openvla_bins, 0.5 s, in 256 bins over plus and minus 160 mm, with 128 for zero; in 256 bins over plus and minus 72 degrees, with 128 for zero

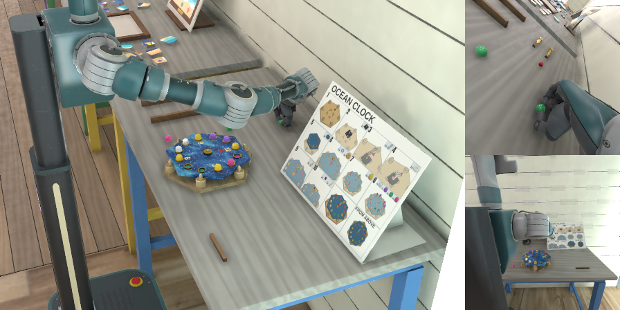R 162 -101 2057, 1 83 55, -38 -51 77, 5, tips 18 32 106, 19 59 108, 7 43 71, -10 40 63, -21 39 57. Base. Camera 1049, 0 -83 -55

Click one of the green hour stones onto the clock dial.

125 112 112 128 127 127 0 128 128 128 128 128 128 128 128 124 128 128 125 128 128 126 128 128 128
